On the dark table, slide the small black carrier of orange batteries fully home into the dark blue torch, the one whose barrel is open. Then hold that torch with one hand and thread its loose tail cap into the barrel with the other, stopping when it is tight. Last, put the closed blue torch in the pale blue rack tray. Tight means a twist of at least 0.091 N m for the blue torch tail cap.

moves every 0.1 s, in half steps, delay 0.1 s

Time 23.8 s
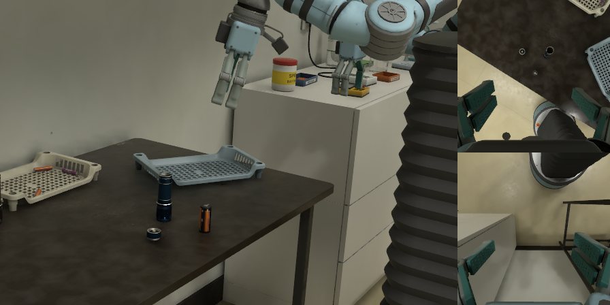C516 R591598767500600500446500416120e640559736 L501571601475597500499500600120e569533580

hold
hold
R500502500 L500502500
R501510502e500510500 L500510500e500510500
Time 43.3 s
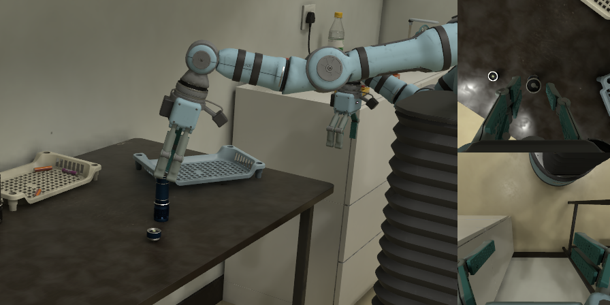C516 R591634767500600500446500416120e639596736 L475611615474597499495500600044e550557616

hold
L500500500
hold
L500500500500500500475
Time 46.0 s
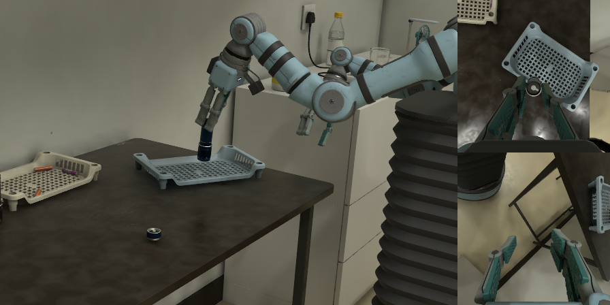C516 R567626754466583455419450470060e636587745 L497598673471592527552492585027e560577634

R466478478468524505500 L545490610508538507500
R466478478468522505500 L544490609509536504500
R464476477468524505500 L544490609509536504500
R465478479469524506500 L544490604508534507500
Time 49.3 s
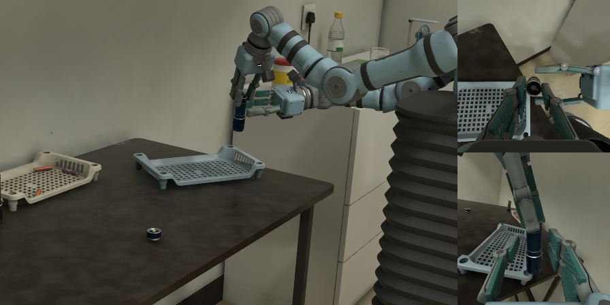C516 R519603726410508456456474586050e625586728 L516594720484586549589491544027e569572661

R489500497
hold
R499500498
hold
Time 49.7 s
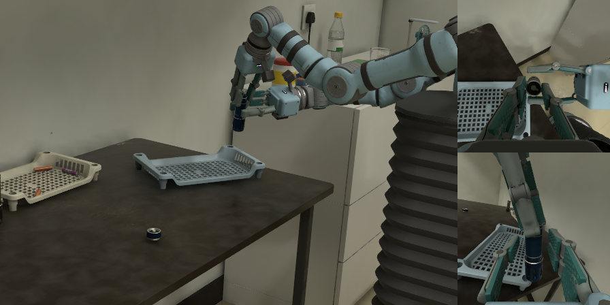C516 R516603725410509457456474586050e622582729 L516594720484586549589491544027e569572661

R502500499502500499463
hold
R500500500500500500500
hold
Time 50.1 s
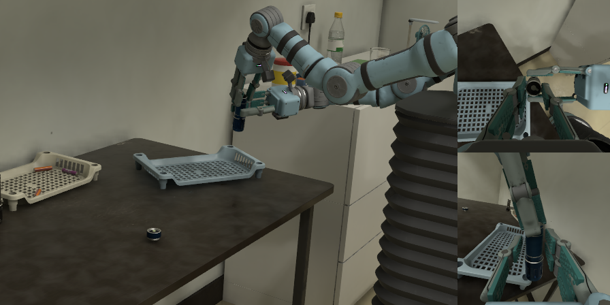C516 R517603725410510457456474586031e622583728 L516594720484586549589491544027e569572661

hold
hold
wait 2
L501498502500500500519
hold
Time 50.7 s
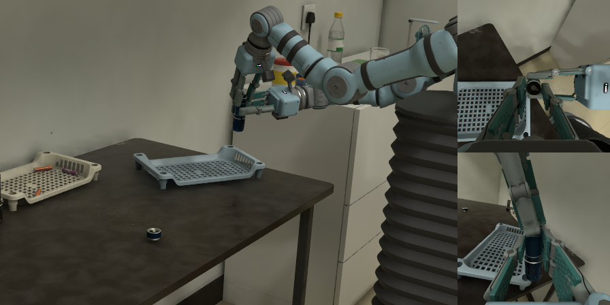C516 R516603725410509457456474586026e622582729 L516594720484586549589491544027e569572661

hold
L502500499
hold
hold
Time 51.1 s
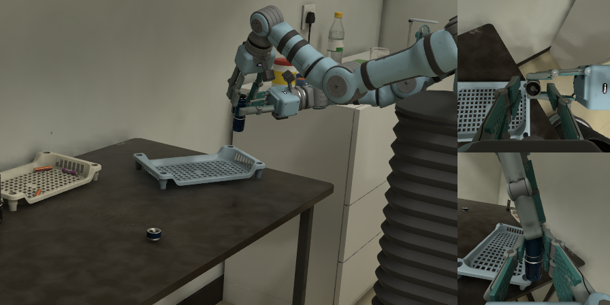C516 R516603725410509457456474586026e622582729 L516594721484586549589491544046e569572662

L501496497
L502486492
L503474482500500500509
L504464470500498500500
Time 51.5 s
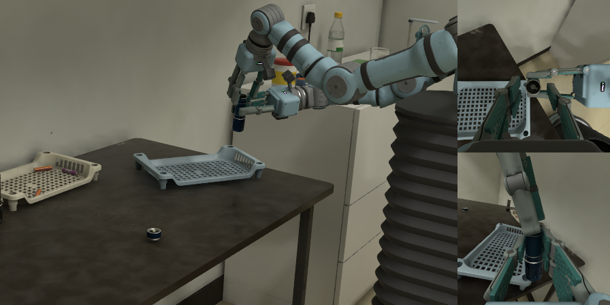C516 R516603725410509457456474586026e622582729 L517592720484586549589492544046e569572661

L497470451500492500500
L487486429499484498500
L476508410498476497500
L469522398496470498500
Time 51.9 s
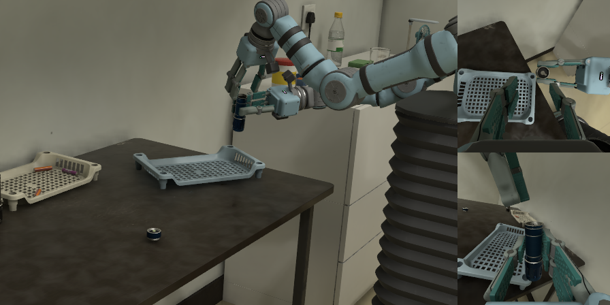C516 R517603725410509457456474586026e622582729 L515587708480586548585492552055e567574657

L466530393496468498500
L465530391496466498500
L463532388495466499500
L464532389495466499500
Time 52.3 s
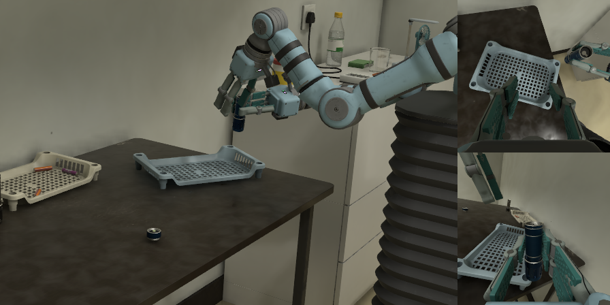C516 R516603725410509457456474586026e622582729 L508593686471587541571491570055e565581641

L466532388495466499500
L466530388495466499500
L466530388496466500500
L466530388496466500500
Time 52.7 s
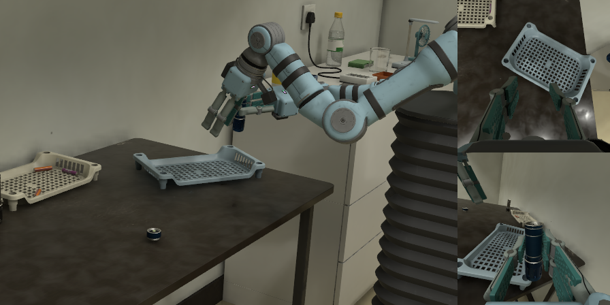C516 R516603725410509457456474586026e622582729 L501599663463588530553493585055e564585624

L467530390496466500500
L467530390495466499500
L468528392495466499500
L466530388496466500500
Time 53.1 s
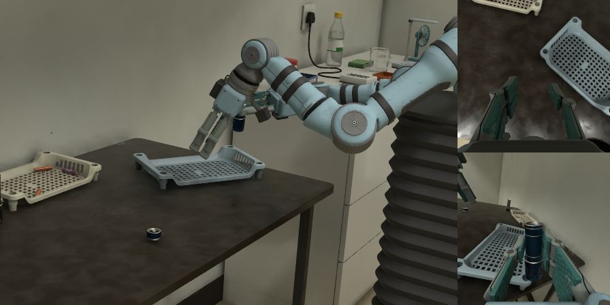C516 R516603725410509457456474586026e622582729 L494606640458589518531495595055e565584607

L467528390496468500500
L468528392496468500500
L468528392496466500500
L467530390496466500500
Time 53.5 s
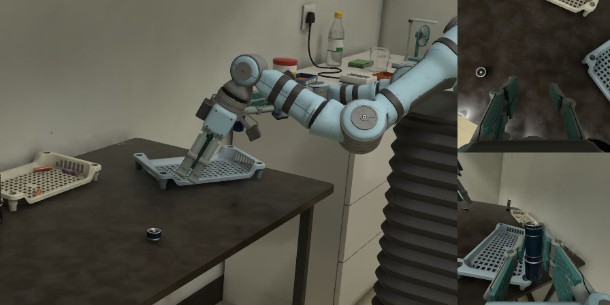C516 R516603725410509457456474586026e622582729 L487612617456589507508497600055e566579595

L467528394496466500500
L468526396496466500500
L473524409496472500500
L482516432496480500500
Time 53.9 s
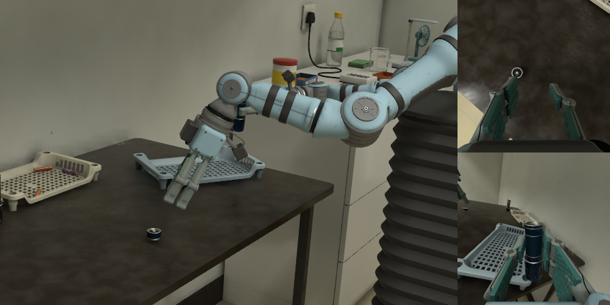C516 R516603725410509457456474586026e622582729 L480618596457590495485498599055e565575591

L490508462497488502500
L496504486497494502500
hold
hold
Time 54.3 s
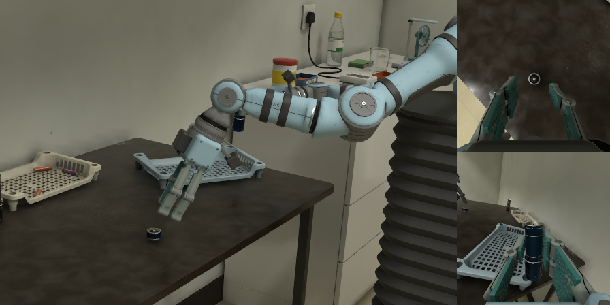C516 R516603725410509457456474586026e622582729 L478620588457590491478500597055e563573592

hold
hold
L497506499500500500491
L495512499
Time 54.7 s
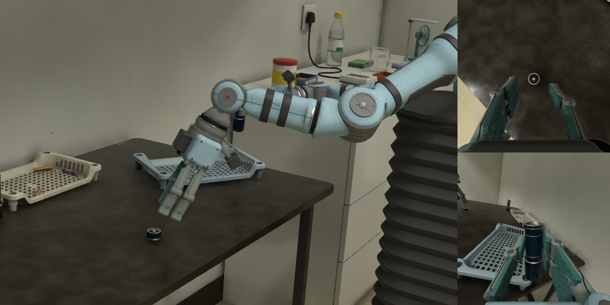C516 R516603725410509457456474586026e622582729 L478620589456589490478500597055e564573592

L490524499
L486532499
L486536499
L486534496
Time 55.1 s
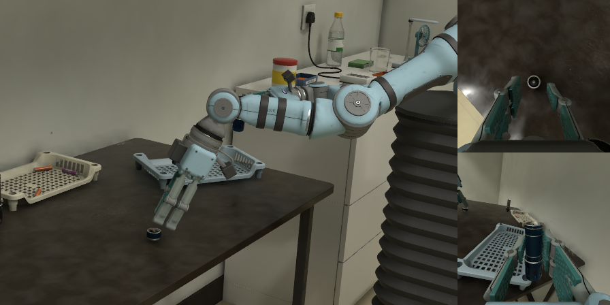C516 R516603725410509457456474586026e622582729 L476625588457590491478500597046e562573596

L489528497
L492520498
L494514501
L497508502
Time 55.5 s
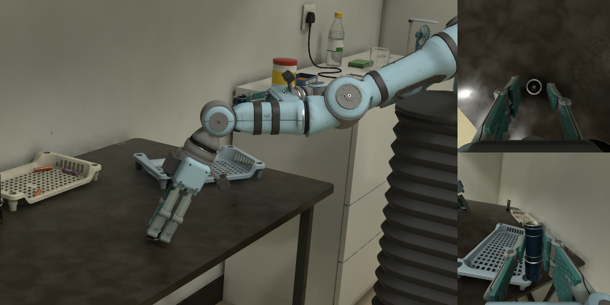C516 R516603725410509457456474586026e622582729 L474631588457590490478500597046e558570601

hold
hold
hold
L500500500500500500474
hold
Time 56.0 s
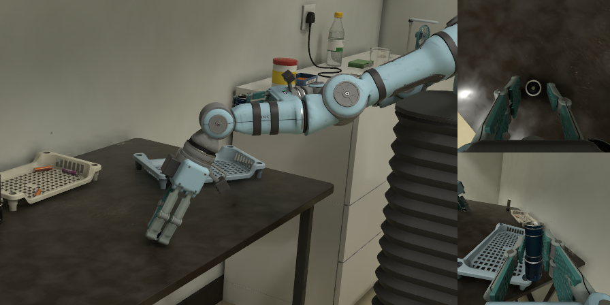C516 R516603725410509457456474586026e622582729 L474632588457590490478500597046e557569602

hold
hold
hold
hold
L502490499500500500492
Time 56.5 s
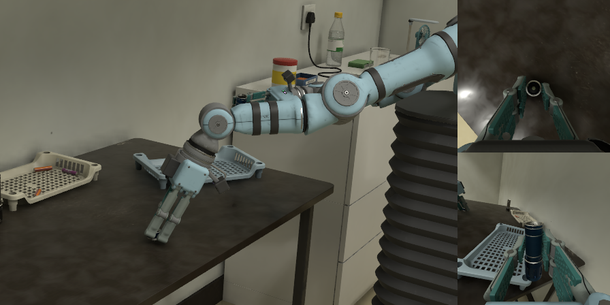C516 R516603725410509457456474586026e622582729 L473632588457590490478500597026e557568603

L504478502
L509462516501504502500
L516454532501510502500
L524456562504520502500
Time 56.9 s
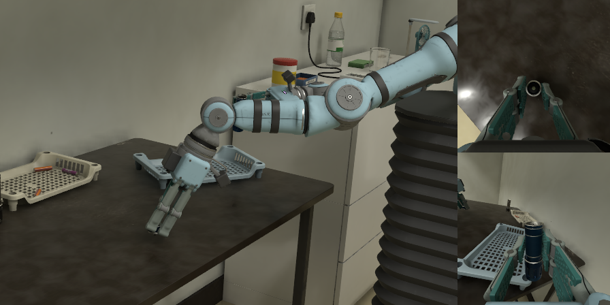C516 R516603725410509457456474586026e622582729 L474628589456589490478500598026e559571599

L532460588506528503500
L537466604506534503500
L537466608508536502500
L536466611509538504500
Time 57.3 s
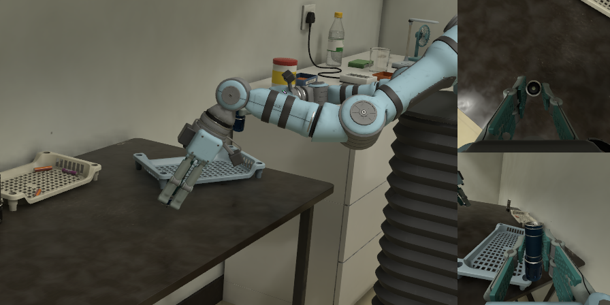C516 R516603725410509457456474586026e622582729 L480619605452588499495498600026e566578594

L536464611509538504500
L537466608506536503500
L536464611506536503500
L536464611507536505500
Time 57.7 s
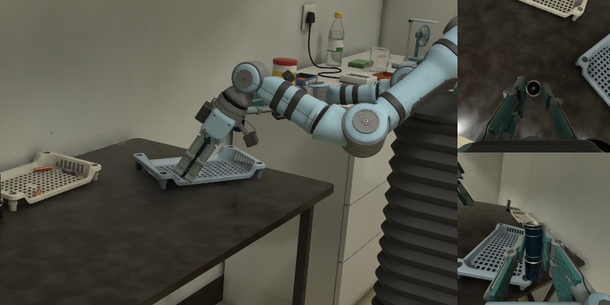C516 R516603725410509457456474586026e622582729 L487612627451586515520494598026e568582596

L535464609507536505500
L537462612507538505500
L536462611507536505500
L537462612507536505500
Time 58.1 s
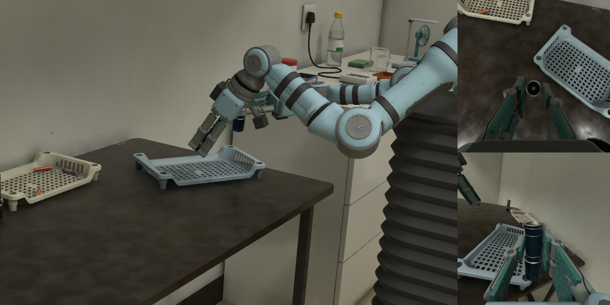C516 R516603725410509457456474586026e622582729 L494605649454583530544492590026e567585606

L537464608507536505500
L538464610507536505500
L538464610507536505500
L537464608507536505500
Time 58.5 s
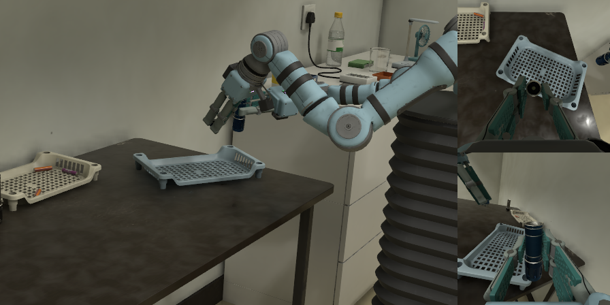C516 R516603725410509457456474586026e622582729 L502597672460580544565491575026e566587621

L538462610507536505500
L539462607506534506500
L539464607506532506500
L535472600505526504500
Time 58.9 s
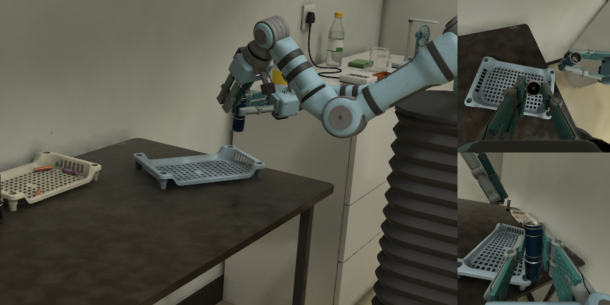C516 R516603725410509457456474586026e622582729 L509590694470577556582491557026e566584638

L530480591504518502500
L525492576504510502500
L520502558
L511506535
